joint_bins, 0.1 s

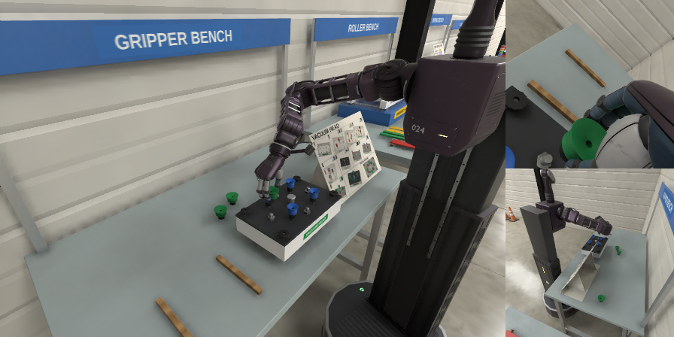R joints 53 67 -68 120 -133 57 -136, 470 -219 196, 0 0 -100, 97 25 0, 26, tips 13 18 104, 20 57 105, 5 56 105, -9 35 47, -18 35 43. Torso joints 791. Base. Camera 847 323 635, -45 -76 -47, -85 52 -3

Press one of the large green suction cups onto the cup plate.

128 128 128 128 128 128 128 36 128 128 128 128 128 128 128 128 128 128 128 128 128 128 128 128 128 128 128
